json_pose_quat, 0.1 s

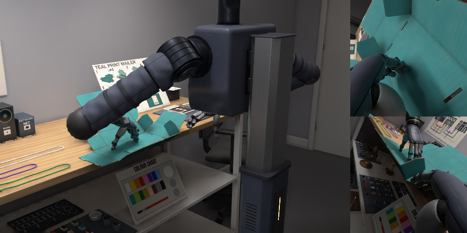R 303 -227 884, 17 41 -89, 52 73 44, 96, tips 15 -23 118, 21 113 121, 4 113 122, -12 114 118, -28 111 98. L 476 72 874, 26 -4 -97, 5 100 -2, 96, tips 14 13 121, 21 -104 124, 5 -107 125, -13 -107 122, -28 -103 103. Base. Camera -639 1066 1418, 62 -73 -28, -76 -65 -1
{"right": {"position": [0.303, -0.227, 0.884], "rotation": [0.023, 0.286, 0.930, 0.229], "gripper": 0.096, "thumb": [0.015, -0.023, 0.118], "index": [0.021, 0.113, 0.121], "middle": [0.004, 0.113, 0.122], "ring": [-0.012, 0.114, 0.118], "little": [-0.028, 0.111, 0.098]}, "left": {"position": [0.476, 0.072, 0.874], "rotation": [0.129, 0.025, 0.991, -0.015], "gripper": 0.096, "thumb": [0.014, 0.013, 0.121], "index": [0.021, -0.104, 0.124], "middle": [0.005, -0.107, 0.125], "ring": [-0.013, -0.107, 0.122], "little": [-0.028, -0.103, 0.103]}, "base": [0.000, 0.000, 0.000]}

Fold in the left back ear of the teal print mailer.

{"right": {"position": [0.320, -0.223, 0.924], "rotation": [0.005, 0.205, 0.964, 0.166], "thumb": [0.015, -0.019, 0.120], "index": [0.022, 0.099, 0.126], "middle": [0.004, 0.100, 0.126], "ring": [-0.012, 0.101, 0.121], "little": [-0.028, 0.101, 0.104]}, "left": {"position": [0.475, 0.076, 0.857], "rotation": [0.122, 0.028, 0.992, -0.012], "gripper": 0.089, "thumb": [0.018, 0.009, 0.123], "index": [0.023, -0.092, 0.127], "middle": [0.004, -0.107, 0.125], "ring": [-0.013, -0.108, 0.122], "little": [-0.028, -0.104, 0.102]}}
